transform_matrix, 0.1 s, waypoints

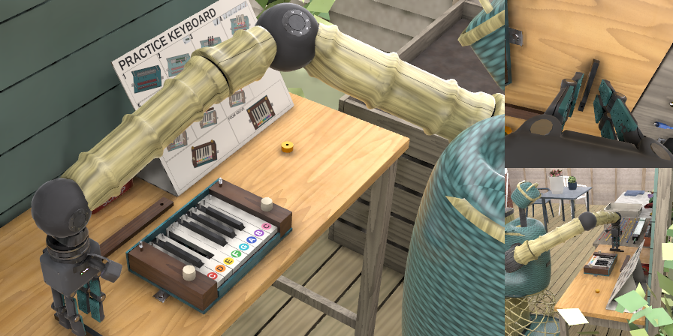R 576 456 51, 1 0 -100, 1 100 0, 30. Camera -189 1018 1049, 47 -64 -61, -80 -59 0
matrix: -1.000 0.007 0.009 0.576 0.007 1.000 -0.001 0.456 -0.009 -0.001 -1.000 0.051; gripper: 0.030

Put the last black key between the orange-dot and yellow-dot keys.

matrix: -1.000 0.005 -0.002 0.576 0.005 1.000 0.000 0.455 0.002 0.000 -1.000 0.037
